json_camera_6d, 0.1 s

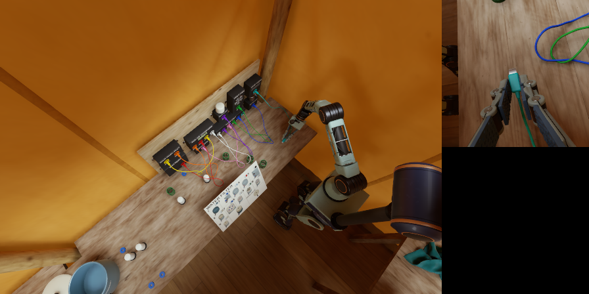R 477 -65 1523, -33 71 62, -74 -60 29, 16. Base. Camera 1453, -3 -40 -91
{"arm": {"position": [0.477, -0.065, 1.523], "rotation": [-0.581, 0.359, -0.730, -0.742, -0.603, 0.294], "gripper": 0.016}, "base": [0.000, 0.000, 0.000]}

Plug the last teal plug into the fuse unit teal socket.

{"arm": {"position": [0.459, -0.114, 1.535], "rotation": [-0.735, 0.191, -0.651, -0.521, -0.773, 0.362], "gripper": 0.000}, "base": [0.000, 0.000, 0.000]}
